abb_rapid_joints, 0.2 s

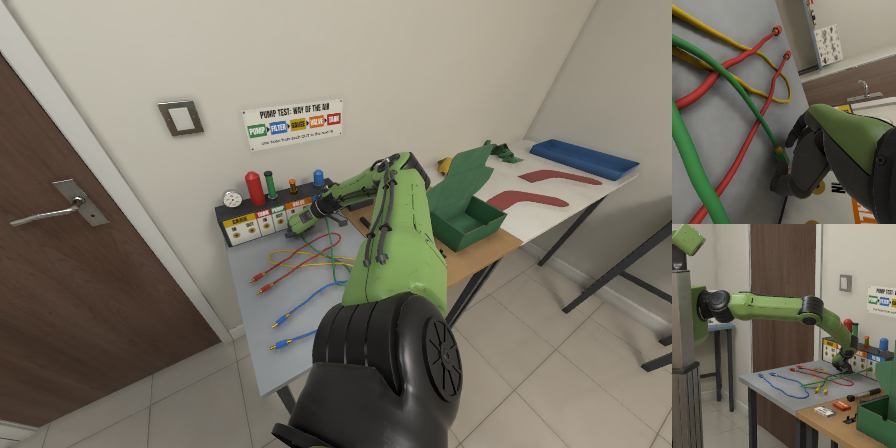R joints -42 93 69 35 33, 437 -603 8, 46 -31 -83, 56 83 0, 13, tips 18 27 106, 17 67 108, 6 44 74, -10 40 66. Torso joints 606. Base. Head -69 40. Camera 81 -80 571, 28 -71 -64, -93 -36 0
MoveAbsJ [-42.4,93.5,69.4,35.2,32.7], vmax, fine, tool0;
g_MoveTo 13.3;
Set_thumb [17.6,27.0,106.1];
Set_index [17.4,66.9,107.6];
Set_middle [6.4,43.7,74.2];
Set_ring [-9.8,40.3,65.9];
Set_torso [606.5];
Set_base [0.0,0.0,0.0];
Set_head [-68.7,40.1];

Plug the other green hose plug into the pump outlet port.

MoveAbsJ [-41.4,91.7,70.8,32.5,30.0], vmax, fine, tool0;
g_MoveTo 13.9;
Set_thumb [17.5,26.9,106.0];
Set_index [17.7,66.8,107.7];
Set_middle [6.4,43.7,73.9];
Set_ring [-9.8,39.8,66.5];
